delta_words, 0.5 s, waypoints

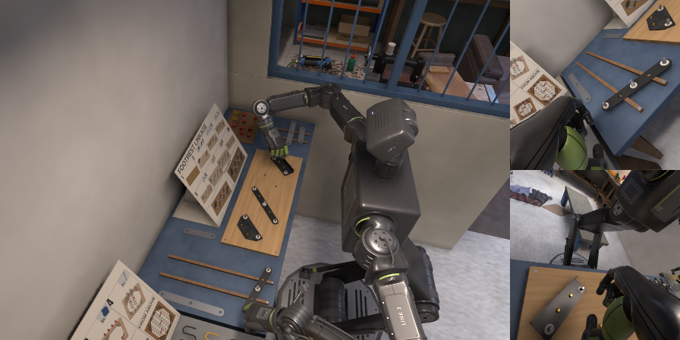R 139 1061 1135, 1 100 0, 66 -1 -75, 20, tips 16 22 107, 17 71 107, 7 44 74, -9 40 66, -22 39 59. L 61 1102 430, 0 100 0, 88 0 -48, 20, tips 17 -23 106, 17 -71 107, 6 -43 75, -10 -40 66, -21 -39 60. Base. Camera 1950, 3 71 70, 100 -4 0

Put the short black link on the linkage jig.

R down 1 away 2 tipaway 0 close 1t500500500i500500500m500500500r500500500l500500500 L left 1 away 2 tipaway 0 open 1t500500500i500501500m500500500r500500500l501500500 B524389501
